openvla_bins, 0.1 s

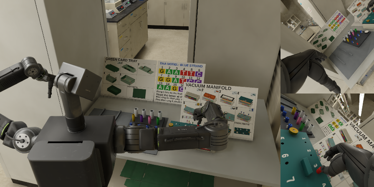R 323 157 1409, 2 78 62, -20 -60 77, 22, tips 12 24 103, 20 58 105, 5 59 105, -8 34 55, -18 32 50. L -422 -9 1259, 5 86 50, -46 47 -75, 81, tips 13 10 103, 18 -89 104, 3 -90 105, -11 -90 102, -24 -88 86. Base. Camera 1780, -4 -86 -50

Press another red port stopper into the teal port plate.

128 128 128 128 128 128 99 129 127 128 128 128 128 128 128 128 128 128 128 128 128 128 128 128 128 128 128 128 255 128 128 128 128 128 128 128 128 128 128 128 128 128 128 128 128 128 128
